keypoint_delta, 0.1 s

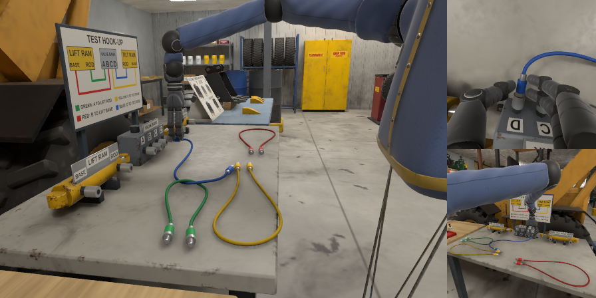R -193 282 1251, 1 100 0, -5 0 -100, 19, tips 0 -22 176, 15 20 177, -15 20 177. Base. Camera 354, -1 27 96, 100 2 0

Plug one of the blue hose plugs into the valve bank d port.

R521468480487499513490501504t500499501i500503500m500503501
